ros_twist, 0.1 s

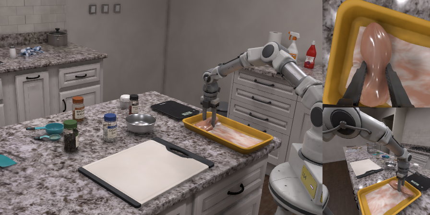R 322 -565 935, -7 -8 -99, -80 60 0, 36. Camera 576 1142 1639, -1 -94 -35, -100 -1 6

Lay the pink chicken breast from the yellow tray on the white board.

twist: {linear: {x: -0.001, y: 0.008, z: 0.037}, angular: {x: 0.00, y: 0.00, z: 0.00}}
gripper: {position: 0.027}
